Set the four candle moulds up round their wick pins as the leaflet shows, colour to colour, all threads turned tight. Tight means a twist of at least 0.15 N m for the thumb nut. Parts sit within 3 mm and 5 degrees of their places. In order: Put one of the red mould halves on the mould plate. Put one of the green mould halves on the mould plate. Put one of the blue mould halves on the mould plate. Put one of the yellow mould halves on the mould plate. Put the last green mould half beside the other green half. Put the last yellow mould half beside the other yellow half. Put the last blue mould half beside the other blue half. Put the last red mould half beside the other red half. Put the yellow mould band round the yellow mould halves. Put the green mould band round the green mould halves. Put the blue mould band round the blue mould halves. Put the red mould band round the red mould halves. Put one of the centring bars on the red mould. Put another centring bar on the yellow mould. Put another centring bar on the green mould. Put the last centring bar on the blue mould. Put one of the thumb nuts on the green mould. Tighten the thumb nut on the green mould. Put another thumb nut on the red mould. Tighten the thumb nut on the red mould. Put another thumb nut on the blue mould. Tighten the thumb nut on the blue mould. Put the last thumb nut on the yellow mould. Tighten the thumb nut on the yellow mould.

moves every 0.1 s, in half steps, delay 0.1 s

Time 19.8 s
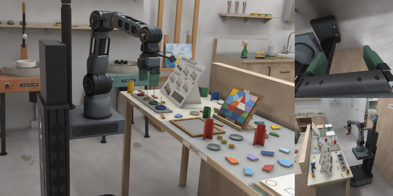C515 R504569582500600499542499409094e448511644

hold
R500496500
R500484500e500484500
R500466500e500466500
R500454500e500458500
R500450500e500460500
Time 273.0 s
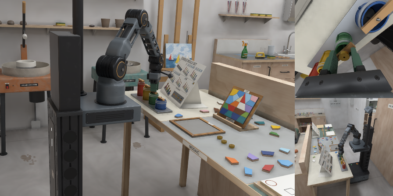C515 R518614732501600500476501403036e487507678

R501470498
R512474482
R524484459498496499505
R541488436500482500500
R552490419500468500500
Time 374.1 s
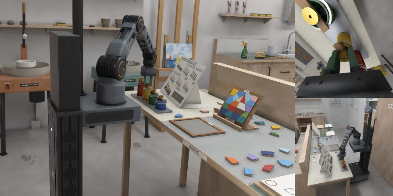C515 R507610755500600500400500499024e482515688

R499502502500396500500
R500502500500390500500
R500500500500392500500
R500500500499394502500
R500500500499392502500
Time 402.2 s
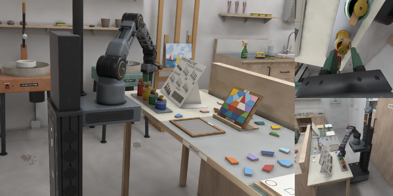C515 R507602753500600500444500417036e481511685

R475422423500482500500
R472428424500482500500
R471436430497484501500
R477456445497488501500
R486476463499492502500
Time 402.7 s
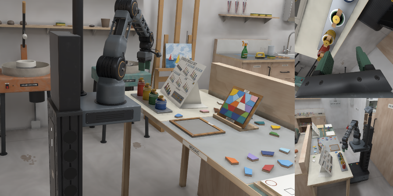C515 R500582734500600501457501410060e473494664

R492490482
hold
R500500500498500499500
hold
hold
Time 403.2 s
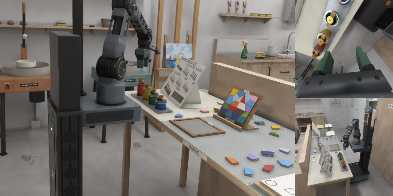C515 R498579730500600500460500408060e471492659

hold
hold
hold
hold
hold
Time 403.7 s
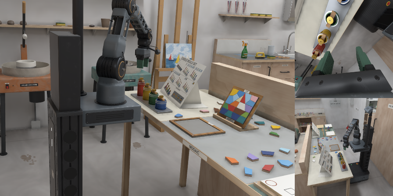C515 R498578730500600500460500408060e471492659

hold
hold
hold
hold
hold
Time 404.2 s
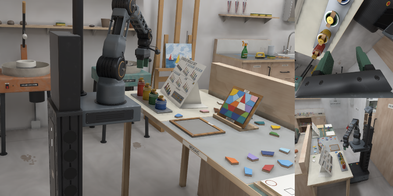C515 R498579730500600500460500408060e471492659

done
